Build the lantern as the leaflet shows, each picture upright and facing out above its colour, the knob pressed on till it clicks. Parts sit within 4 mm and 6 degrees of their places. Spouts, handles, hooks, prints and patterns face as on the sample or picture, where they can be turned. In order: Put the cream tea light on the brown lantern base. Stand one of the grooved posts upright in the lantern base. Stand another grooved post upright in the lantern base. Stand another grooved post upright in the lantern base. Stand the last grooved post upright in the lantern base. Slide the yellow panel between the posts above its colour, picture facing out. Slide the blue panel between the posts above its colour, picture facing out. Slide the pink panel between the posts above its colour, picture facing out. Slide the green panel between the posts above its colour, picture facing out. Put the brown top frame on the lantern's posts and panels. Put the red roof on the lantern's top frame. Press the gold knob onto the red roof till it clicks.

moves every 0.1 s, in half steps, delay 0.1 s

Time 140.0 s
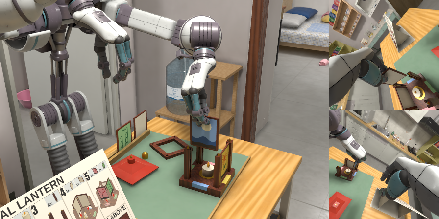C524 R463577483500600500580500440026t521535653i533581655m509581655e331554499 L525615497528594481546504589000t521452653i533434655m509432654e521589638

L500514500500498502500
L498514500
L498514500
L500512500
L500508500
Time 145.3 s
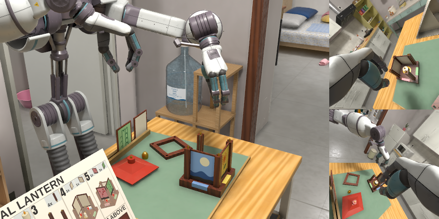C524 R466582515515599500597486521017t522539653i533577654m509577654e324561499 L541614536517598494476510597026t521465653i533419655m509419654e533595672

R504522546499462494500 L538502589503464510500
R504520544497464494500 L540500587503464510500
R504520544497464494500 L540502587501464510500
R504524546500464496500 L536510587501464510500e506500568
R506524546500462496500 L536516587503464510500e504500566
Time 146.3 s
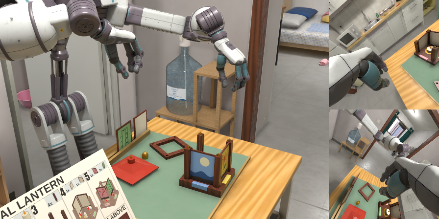C524 R468594540523597508558479579017t522539653i533577654m509577654e334568497 L559620580501600499423501563026t521465653i533419655m509419654e535598708

R503528540499464494500e536510495 L505506510
R503528538498466496500
R502518524500478498500
hold
hold
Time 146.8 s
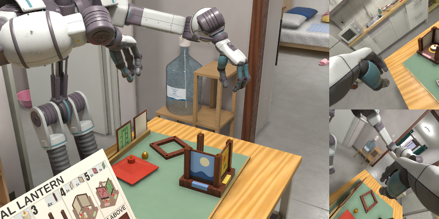C524 R469600549524596514534478592017t522539653i533577654m509577654e343571496 L560621582500600500420500560026t521465653i533419655m509419654e535599710

hold
hold
hold
R504514518498484498500
R505526534497468494500
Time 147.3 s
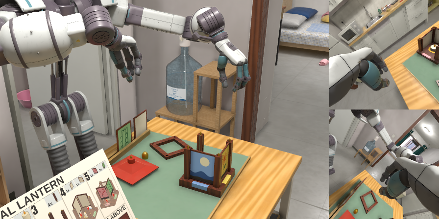C524 R469600549524596514533478592017t522539653i533577654m509577654e343571496 L560621582500600500420500560026t521465653i533419655m509419654e535598710

R505532540497464494500
R505532540497464494500
R505534538497462494500e550514500 L500500500
R505536536497462494500
R505536536495464494500
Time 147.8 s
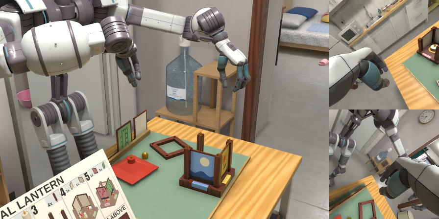C524 R470609560524595520498480598017t522539653i533577654m509577654e355577495 L560622582500600500420500560026t521465653i533419655m509419654e535598710

R503538536495464494500
R505536534497462494500
R505538532498462496500e553518507
R505540530498464496500e553514507
R505542530497464494500e551516510
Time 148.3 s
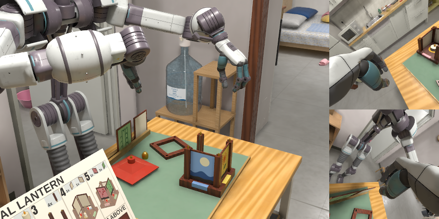C524 R471619569521594526463483591017t522539653i533577654m509577654e369582497 L560622582500600500420500560026t521465653i533419655m509419654e535598710

R502546528495464494500
R504542524495464494500
R504546520497464494500
R504548518497462494500
R503548516495462494500e545516514
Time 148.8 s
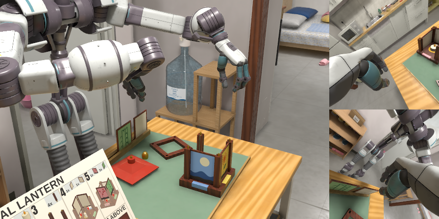C524 R472631576517594531433488573017t522539653i533577654m509577654e382588500 L560622582500600500420500560026t521465653i533419655m509419654e535598710

R503546512495464494500e541512514
R501544510495468494500e535514513
R501538508498474496500e529514512
R500526504498482498500
R500514502498488498500
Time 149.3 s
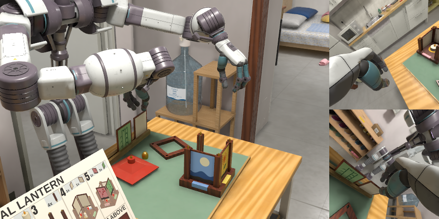C524 R472643579511594533414493550017t522539653i533577654m509577654e392593504 L560622582500600500420500560026t521465653i533419655m509419654e535598710

R500508500
hold
hold
hold
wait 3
R500506500
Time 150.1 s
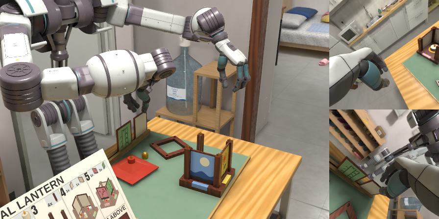C524 R472644579511594532412494547017t522539653i533577654m509577654e394594504 L560622582500600500420500560026t521465653i533419655m509419654e535598710

R500514500
R500524502500498500500
R500530502
R500532500
R500526500
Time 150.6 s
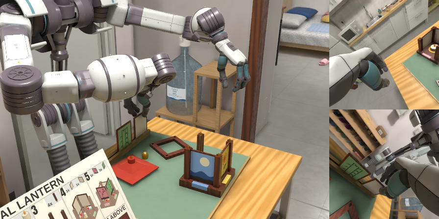C524 R472650579511594532412494546017t522539653i533577654m509577654e394596505 L560622582500600500420500560026t521465653i533419655m509419654e535598710

R500516500
R500510500
hold
hold
Rt500502500i500499500m500499500
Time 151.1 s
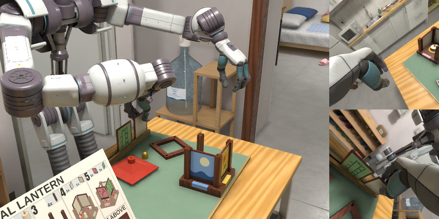C524 R472653579511594532412494546017t522539653i533577654m509577654e394599505 L560622582500600500420500560026t521465653i533419655m509419654e535598710

Rt500505500i500496500m500495500
Rt500505500
Rt500505500i500496500m500495500
Rt500505500i500495500m500495500
Rt500505500m500495500
Rt500505500i500495500m500495500
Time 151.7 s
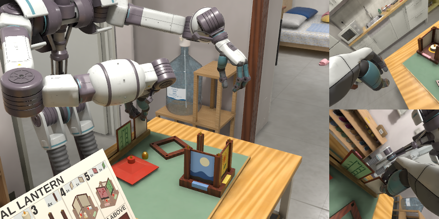C524 R472653579511594532412494546004t522546653i533571655m509570655e394599505 L560622582500600500420500560026t521465653i533419655m509419654e535598710

Rt499500500i500495500m501500500
Rt500502499i500499500m500499499
Rt500509497i499498499m500496498
Rt502516495i499496498m499493497
Rt502519493i498493497m499491496
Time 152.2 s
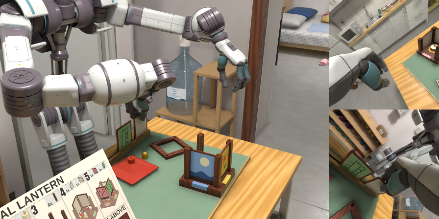C524 R472653579511594532412494546000t521547653i533568655m509568654e394599505 L560622582500600500420500560026t521465653i533419655m509419654e535598710

Ri499492497
Rm499491496
Rt502517494
Ri498492497
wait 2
R500494500e500490496
R500486500
R502470498500504500500
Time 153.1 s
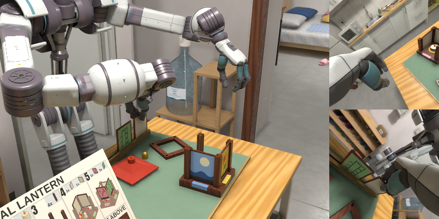C524 R472653579511594532412494546000t522549653i533568655m509568654e394598505 L560622582500600500420500560026t521465653i533419655m509419654e535598710

R504456498500508500500
R507444491500516500500
R513434485500522500500e483468487
R522430476502530500500e479462486
R531434469502534500500
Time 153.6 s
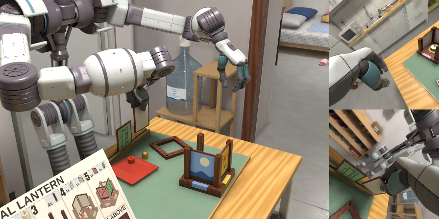C524 R474640577514594530417494556000t522549653i533568655m509567654e392592503 L560622582500600500420500560026t521465653i533419655m509419654e535599710

R539440460502536500500
R546446456502538500500
R552454451500538498500e489474493
R554462447500536498500e493474495
R555466445500536500500e496480496
